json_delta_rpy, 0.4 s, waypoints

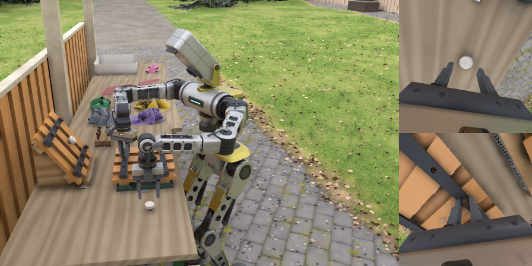R 478 -39 85, 3 1 -100, 52 -85 1, 18. L 551 299 68, 0 0 -100, -88 48 0, 55. Base. Camera 1168 1409 818, -56 -74 -37, -80 61 1

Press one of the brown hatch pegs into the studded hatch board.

{"right": {"grip": 0.31}, "left": {"position": {"x": 0.0, "y": 0.1, "z": -0.2}, "rotation": {"roll": -0.1, "pitch": 0.0, "yaw": 0.0}}}
